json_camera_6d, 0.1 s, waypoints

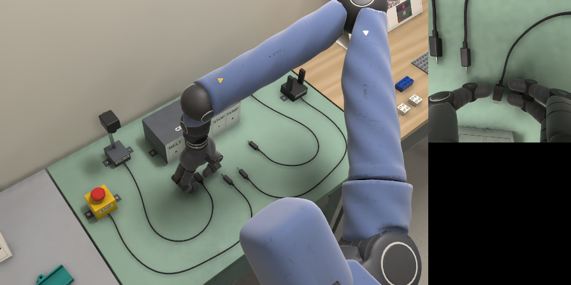R -43 110 1364, 1 62 78, -76 51 -39, 28, tips 0 -26 159, 15 25 160, -15 25 160. Base. Camera 1147, -1 -62 -79
{"arm": {"position": [-0.043, 0.110, 1.364], "rotation": [0.648, 0.592, -0.479, -0.761, 0.514, -0.395], "gripper": 0.028, "thumb": [0.000, -0.026, 0.159], "index": [0.015, 0.025, 0.160], "middle": [-0.015, 0.025, 0.160]}, "base": [0.000, 0.000, 0.000]}

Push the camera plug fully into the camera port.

{"arm": {"position": [-0.045, 0.112, 1.369], "rotation": [0.642, 0.598, -0.481, -0.767, 0.509, -0.391], "gripper": 0.028, "thumb": [0.000, -0.026, 0.159], "index": [0.015, 0.025, 0.160], "middle": [-0.015, 0.025, 0.160]}, "base": [0.000, 0.001, 0.000]}
